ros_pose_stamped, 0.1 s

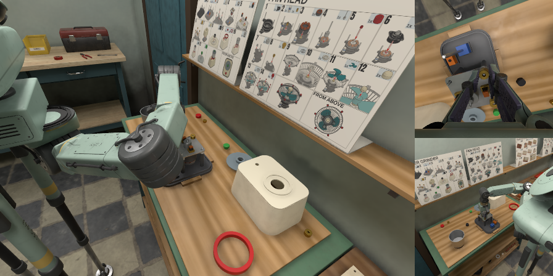R 572 47 137, -1 0 -100, 30 95 0, 20. Base. Camera 365 -591 615, 40 71 -58, 88 -47 3
pose: {position: {x: 0.5720, y: 0.0466, z: 0.1372}, orientation: {x: -0.151, y: -0.989, z: 0.000, w: 0.006}}
gripper: {position: 0.0196}
base: {forward: 0.0000, left: 0.0000, turn_left: 0.000}

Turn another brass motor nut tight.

pose: {position: {x: 0.5731, y: 0.0464, z: 0.1372}, orientation: {x: -0.394, y: -0.919, z: 0.003, w: 0.006}}
gripper: {position: 0.0109}
base: {forward: 0.0000, left: -0.0001, turn_left: 0.000}
